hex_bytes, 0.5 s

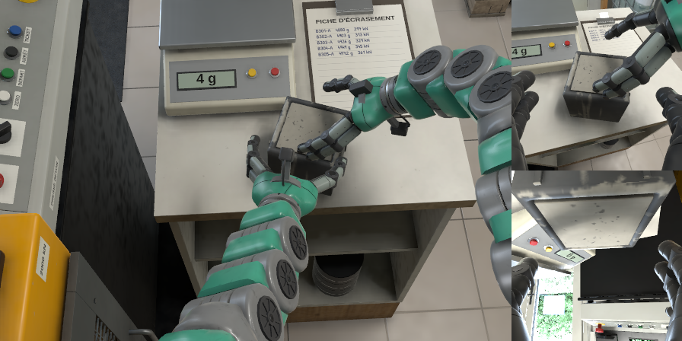R 81 916 597, -68 70 22, -30 0 -95, 120, tips 0 -69 145, 12 69 147, -12 68 147. L 36 870 496, 19 49 85, 98 0 -22, 121, tips 0 70 146, 12 -68 147, -12 -68 147. Camera 1943, -3 88 48, 100 3 0

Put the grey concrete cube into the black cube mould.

78E8054008107FD7FE08D800800800800800800800800800800800800800800800093800800800800800800800800800
